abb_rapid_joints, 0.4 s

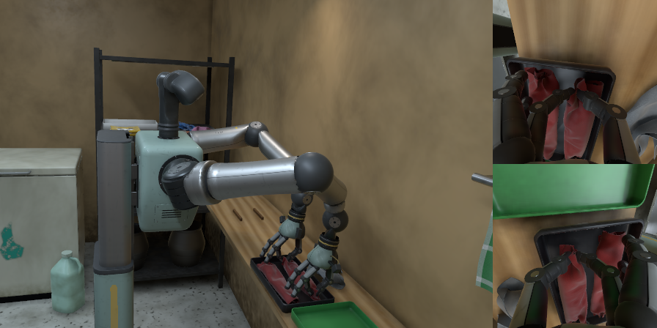R joints 114 44 -129 106 -70 19 -33, 463 -286 36, -19 0 -98, -98 -1 19, 0, tips 0 -11 145, 23 78 145, 0 7 146, -23 78 145. L joints 104 -3 -114 84 -67 27 -3, 460 -65 36, -19 0 -98, 98 0 -19, 0, tips 0 11 144, 23 -78 145, 0 -6 145, -23 -78 145. Torso joints 711. Base. Camera -122 -1311 691, 31 92 -23, 95 -30 6
T_ROB_R: MoveAbsJ [113.6,44.3,-129.0,106.2,-70.3,19.4,-33.3], vmax, fine, tool0;
T_ROB_R: g_MoveTo 0.0;
T_ROB_R: Set_thumb [0.0,-10.6,145.0];
T_ROB_R: Set_index [23.0,77.9,144.8];
T_ROB_R: Set_middle [0.0,6.8,145.8];
T_ROB_R: Set_ring [-23.0,78.2,144.6];
T_ROB_L: MoveAbsJ [103.6,-2.7,-113.6,84.4,-67.4,26.7,-2.8], vmax, fine, tool0;
T_ROB_L: g_MoveTo 0.1;
T_ROB_L: Set_thumb [0.0,11.3,144.0];
T_ROB_L: Set_index [23.0,-77.7,144.6];
T_ROB_L: Set_middle [0.0,-6.5,145.0];
T_ROB_L: Set_ring [-23.0,-77.7,145.0];
Set_torso [710.7];
Set_base [0.0,0.0,0.0];

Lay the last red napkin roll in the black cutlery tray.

T_ROB_R: MoveAbsJ [113.6,44.6,-128.9,107.0,-70.3,19.1,-32.9], vmax, fine, tool0;
T_ROB_R: Set_thumb [0.0,-11.1,144.5];
T_ROB_R: Set_index [23.0,95.0,135.0];
T_ROB_R: Set_middle [0.0,8.3,145.8];
T_ROB_R: Set_ring [-23.0,96.2,133.8];
T_ROB_L: MoveAbsJ [103.4,-2.4,-113.4,85.1,-67.4,26.2,-2.3], vmax, fine, tool0;
T_ROB_L: g_MoveTo 0.0;
T_ROB_L: Set_thumb [0.0,5.4,141.5];
T_ROB_L: Set_index [23.0,-80.6,143.2];
T_ROB_L: Set_middle [0.0,1.5,141.5];
T_ROB_L: Set_ring [-23.0,-80.6,143.5];
Set_base [0.0,0.2,0.0];
